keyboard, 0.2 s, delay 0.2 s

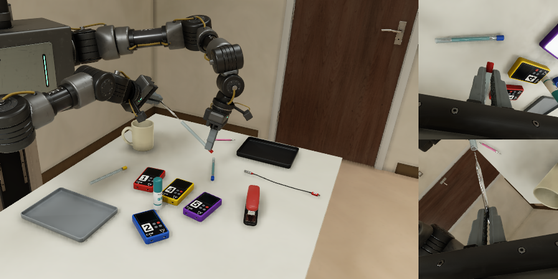R -140 454 1191, 49 42 77, -63 78 -3, 6. L 34 580 1135, -25 96 -12, -24 -18 -95, 10. Base. Camera 684, 3 44 90, 100 -6 0

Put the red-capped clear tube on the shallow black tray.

R> d9 f8 s4 x6 L> x10
